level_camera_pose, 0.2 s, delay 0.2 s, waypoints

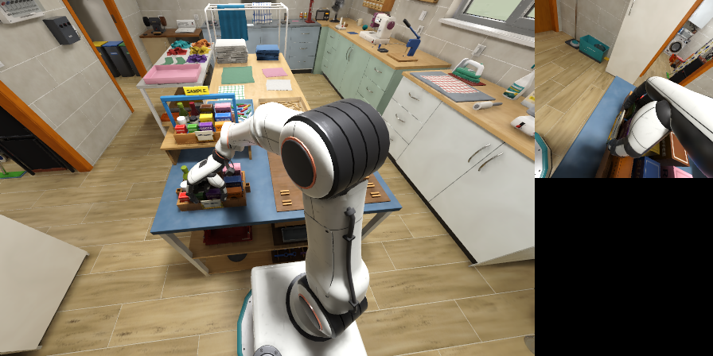R -234 604 402, 1 99 -15, -99 0 -10, 58, tips 21 12 176, 21 121 178, 9 62 105, -14 56 92, -31 56 81. Base. Camera 686, 0 76 65, 100 0 0
R442651350501599485401500490058t500500500i500500500m500500500r500500500l500500500 B500500500

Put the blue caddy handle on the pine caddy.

R442645351501599485401500490059m500500501r500501501l500500502
